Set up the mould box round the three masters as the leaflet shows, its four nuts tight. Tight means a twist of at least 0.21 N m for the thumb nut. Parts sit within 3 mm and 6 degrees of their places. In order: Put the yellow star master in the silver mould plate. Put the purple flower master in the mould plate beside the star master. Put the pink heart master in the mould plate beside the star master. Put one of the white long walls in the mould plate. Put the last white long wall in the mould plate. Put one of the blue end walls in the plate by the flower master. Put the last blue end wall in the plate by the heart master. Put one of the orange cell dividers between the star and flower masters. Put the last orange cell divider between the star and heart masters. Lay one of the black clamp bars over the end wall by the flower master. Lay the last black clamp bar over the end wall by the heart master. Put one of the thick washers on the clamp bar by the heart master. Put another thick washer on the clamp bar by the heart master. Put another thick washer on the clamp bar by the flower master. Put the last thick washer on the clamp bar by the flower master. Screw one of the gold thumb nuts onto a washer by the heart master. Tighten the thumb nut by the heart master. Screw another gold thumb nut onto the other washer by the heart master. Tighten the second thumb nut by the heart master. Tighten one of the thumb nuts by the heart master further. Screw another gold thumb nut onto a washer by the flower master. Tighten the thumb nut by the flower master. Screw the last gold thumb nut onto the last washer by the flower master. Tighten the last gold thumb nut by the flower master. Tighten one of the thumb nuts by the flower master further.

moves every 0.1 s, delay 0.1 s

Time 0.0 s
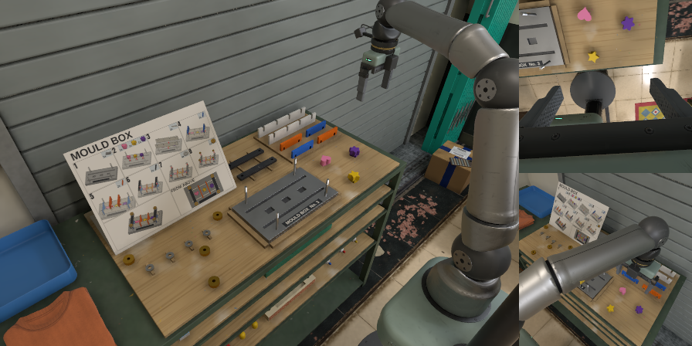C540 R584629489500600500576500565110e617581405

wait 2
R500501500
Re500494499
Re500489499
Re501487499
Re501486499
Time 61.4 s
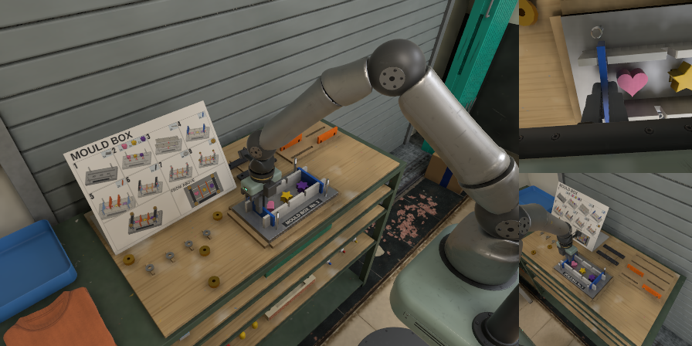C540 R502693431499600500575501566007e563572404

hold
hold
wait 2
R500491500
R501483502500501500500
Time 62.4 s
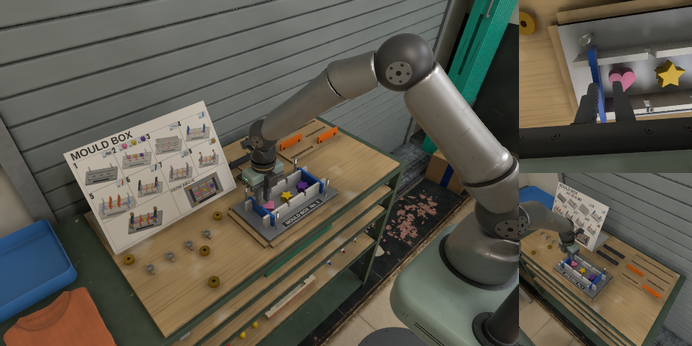C540 R504686438499600500581500559021e566570407

R517498556500526500500
R517500558500529500500
R517501559500530500500
R518501559500532500500
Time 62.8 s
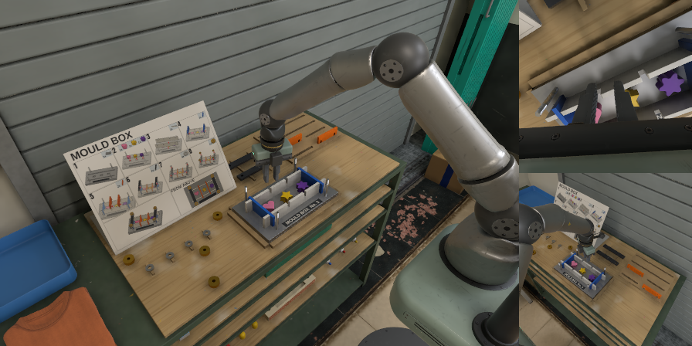C540 R510685460499600500596501528021e567573414

R518501558500532500500
R518502559500532500500
R518504560500532500500
R517504559500531500500
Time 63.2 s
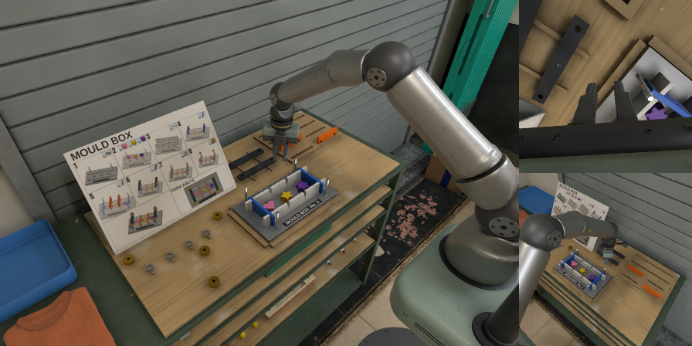C540 R519686490500600500596500473021e567585428

R517504558500529500500
R517505556500527500500
R515507550501522500500
R512507541501517500500
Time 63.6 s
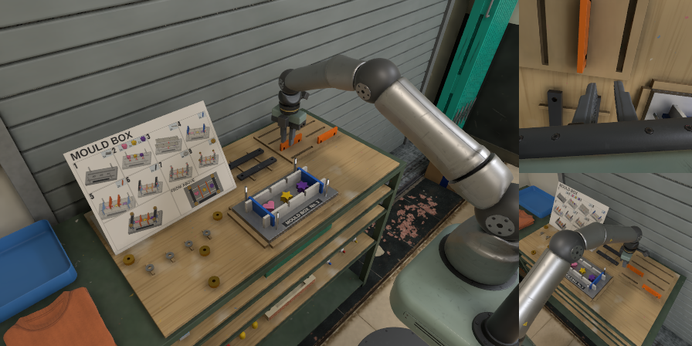C540 R526688512500600499578499438021e568596439

R508506528501510500500
R505506517500505500500
R501504507
R501502502
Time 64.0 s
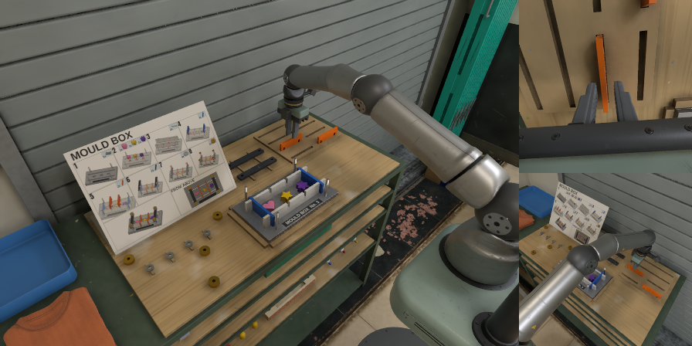C540 R530691526500600499566499425021e571610448

hold
hold
R499508501
R499515501
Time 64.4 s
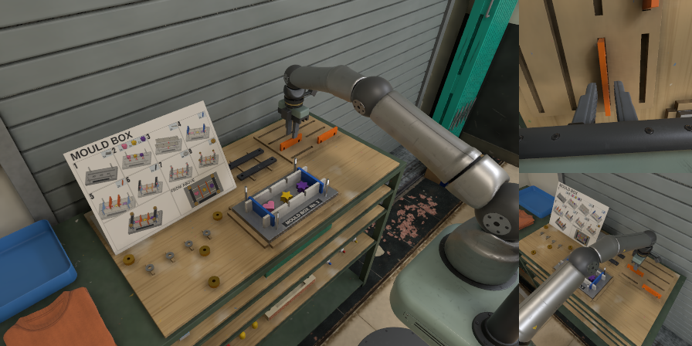C540 R530691526500600499566499425021e571610448

R500517500501500500500
R501513500
R500507500
hold
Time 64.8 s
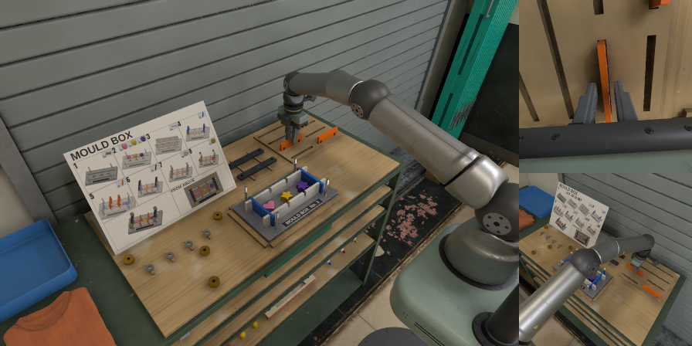C540 R530698526500600500566500425021e570613449

hold
R500500500500500500479
hold
hold
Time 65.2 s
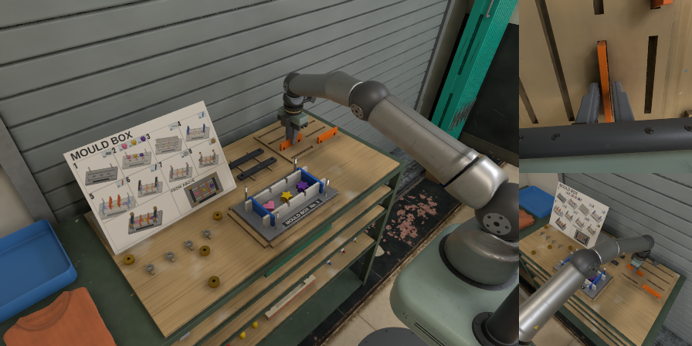C540 R530698526500600500566500425007e570613449

hold
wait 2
R500492500
R499484498500499500500
R493482491500495500500
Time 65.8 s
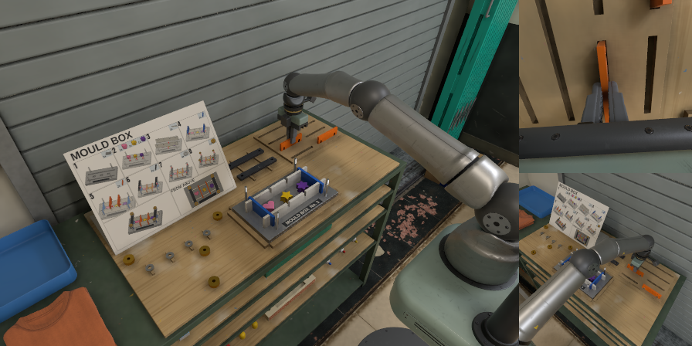C540 R530696526500600501566500425007e570611448

R486484481499489500500
R480483468499481500500
R477481457500474500500
R479480451500469500500
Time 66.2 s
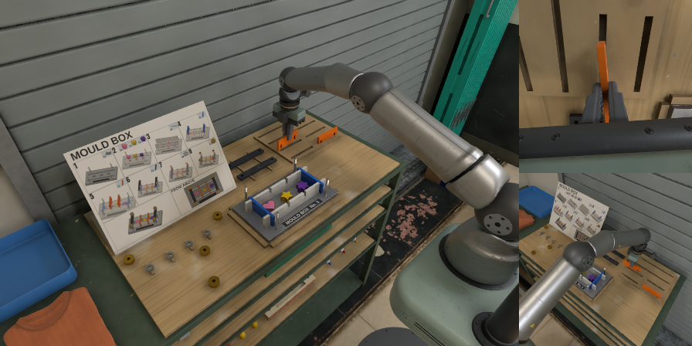C540 R525689518500600500578500437007e568603443

R484482448500465499500
R490483446500464500500
R494484446499464500500
R501486446499464499500
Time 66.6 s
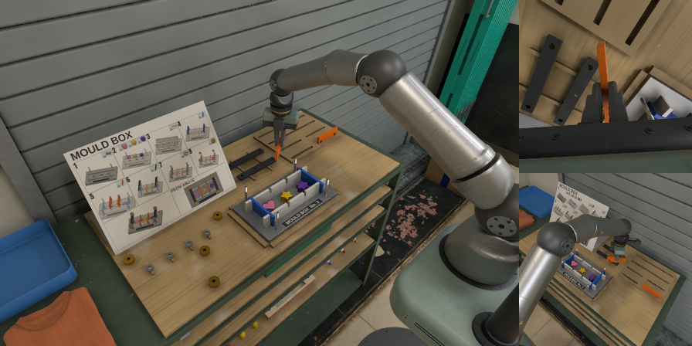C540 R517681495500600501599500484007e567585429

R506489445499465499500
R513492445499466500500e518466472
R518496448500468500500
R520502455500474500500
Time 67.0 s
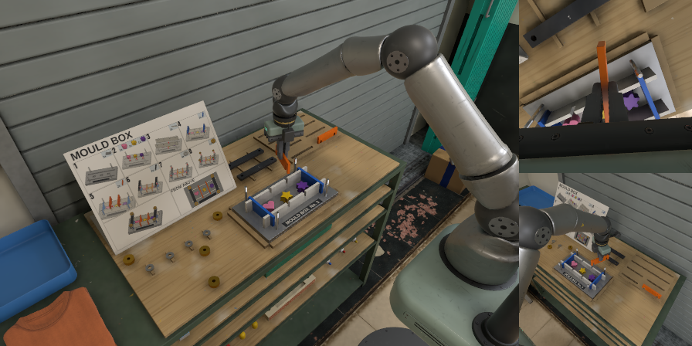C540 R521676468500600500590500543007e576565414

R519507466499481499500
R513511480499488499500
R507511490499494500500
R503507497
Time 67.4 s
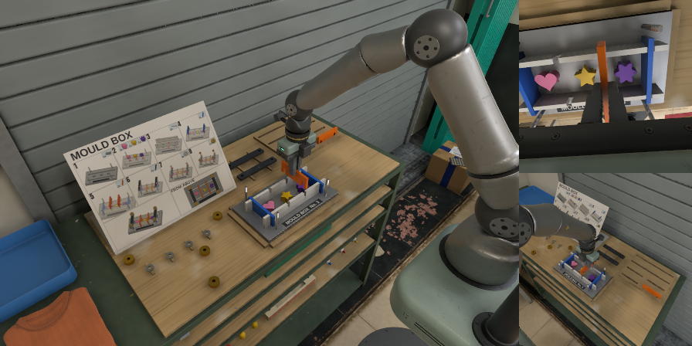C540 R527679455500600500576500564007e580561411

R501502500500500500500
hold
hold
R500504500
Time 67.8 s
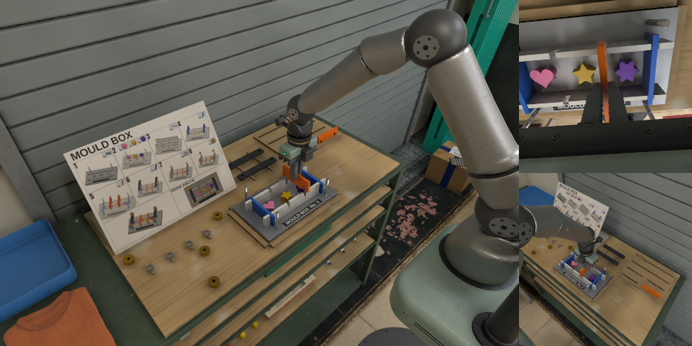C540 R528681454500600500575500566007e580562411

R499508500500500501500
R499510500
R500510500
R500511500
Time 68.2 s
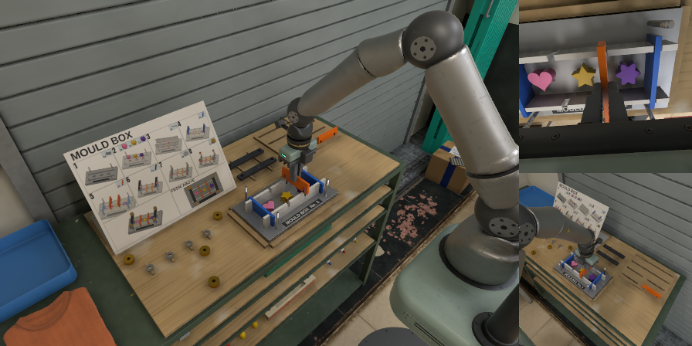C540 R528684454499600500575501566007e578563412

R500512500
R500513500
R500513500
R500511500
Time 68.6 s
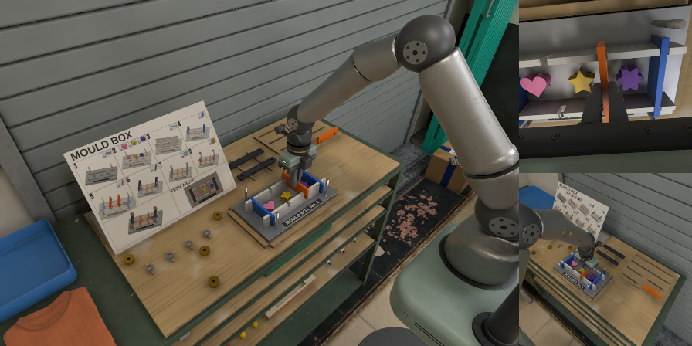C540 R528690455499600500575501566007e576566414

R500510500
R500506500
hold
R500501500
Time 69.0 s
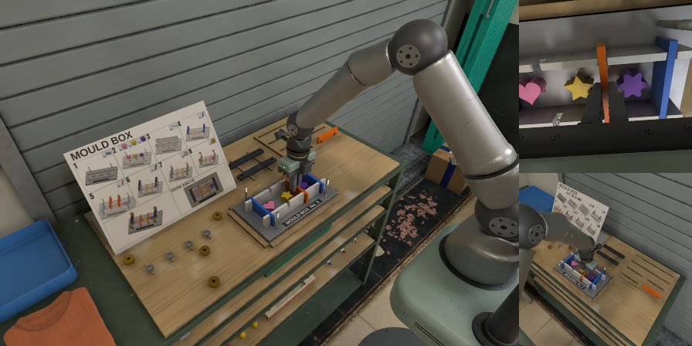C540 R528693455499600500575501566007e575567415

hold
R500501500501500500511
hold
hold
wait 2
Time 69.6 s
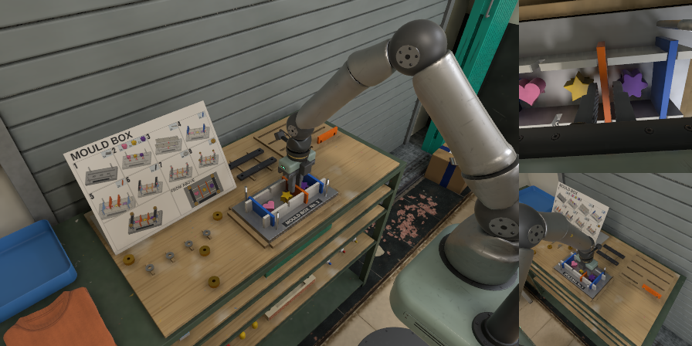C540 R528693455499600501575500566018e575567415

hold
R500491500
R501481501500501500500
R504476509500505500500
R509476520499510500503
